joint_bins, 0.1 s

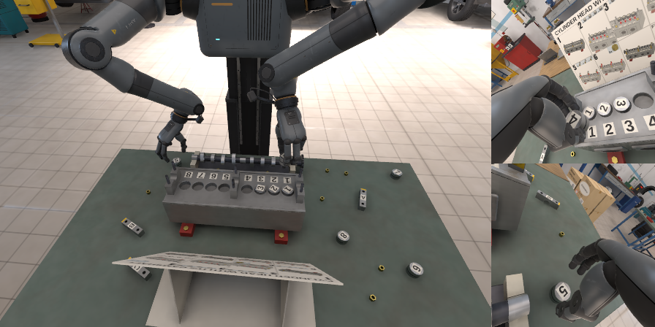R joints 66 45 -138 127 -164 87 -4, 213 -275 57, 0 1 -100, 71 -71 0, 60, tips 17 9 123, 27 85 125, 6 85 125, -13 40 67. L joints 95 56 -115 135 -138 78 -47, 373 144 220, 0 1 -100, -93 -36 0, 28, tips 17 -25 123, 26 -70 124, 6 -69 124, -14 -43 56. Torso joints 832. Base. Camera 917 85 704, -72 -8 -69, -9 100 -2

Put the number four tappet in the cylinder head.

128 128 128 128 128 128 128 159 128 128 128 128 128 128 128 128 128 128 128 128 127 115 134 115 129 123 119 34 128 128 128 128 128 128 128 128 128 128 128 128 128 128 128 128
